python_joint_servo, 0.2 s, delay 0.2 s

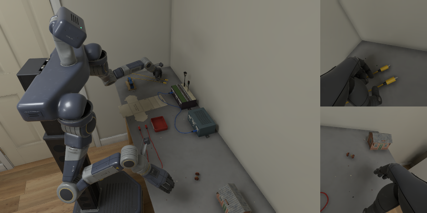R joints -67 -26 81 127 26 -85 32, 378 -282 125, 3 27 -96, 90 -42 -9, 96, tips 15 -12 123, 21 106 124, 4 106 125, -13 107 122, -28 104 102. L joints 85 47 -61 60 29 -50 41, 441 666 34, 23 -10 -97, -39 -92 0, 10, tips 17 -29 106, 18 -65 108, 7 -43 74, -10 -40 66, -21 -39 60. Torso joints 637. Base. Camera 355 -824 1020, 4 76 -65, 100 -7 -1
right.servo_j([-1.162, -0.452, 1.411, 2.220, 0.462, -1.476, 0.560])
right.gripper.move(0.096)
right.move_thumb(0.015, -0.012, 0.123)
right.move_index(0.021, 0.106, 0.124)
right.move_middle(0.004, 0.106, 0.125)
right.move_ring(-0.013, 0.107, 0.122)
right.move_little(-0.028, 0.104, 0.102)
left.servo_j([1.477, 0.822, -1.064, 1.048, 0.506, -0.875, 0.717])
left.gripper.move(0.010)
left.move_thumb(0.017, -0.029, 0.106)
left.move_index(0.018, -0.065, 0.108)
left.move_middle(0.007, -0.043, 0.074)
left.move_ring(-0.010, -0.040, 0.066)
left.move_little(-0.021, -0.039, 0.060)
torso.move(0.637)
base.move(0.000, 0.000, 0.000)

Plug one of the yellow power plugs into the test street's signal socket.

right.servo_j([-1.159, -0.453, 1.408, 2.221, 0.462, -1.476, 0.560])
left.servo_j([1.389, 0.806, -1.051, 0.919, 0.478, -0.774, 0.743])
left.move_thumb(0.017, -0.029, 0.107)
left.move_index(0.017, -0.065, 0.108)
left.move_ring(-0.010, -0.040, 0.065)
left.move_little(-0.021, -0.040, 0.059)
base.move(0.000, 0.000, -0.001)
